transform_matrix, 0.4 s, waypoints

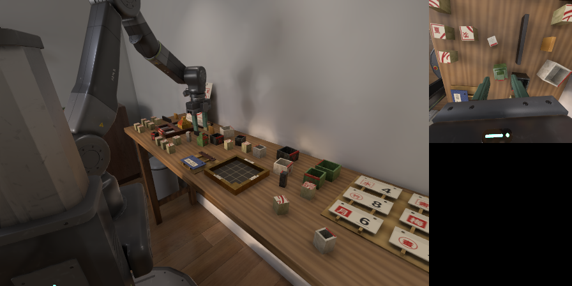R 364 -417 92, 0 0 -100, 45 -89 0, 47. Base. Camera -484 -179 396, 86 -31 -41, -36 -93 -6
matrix: 0.894 0.449 0.000 0.364 0.449 -0.894 -0.002 -0.417 -0.001 0.002 -1.000 0.092; gripper: 0.047
base: 0.000 0.000 0.000

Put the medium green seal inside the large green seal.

matrix: 0.877 0.481 0.000 0.360 0.481 -0.877 0.002 -0.420 0.000 -0.002 -1.000 0.047
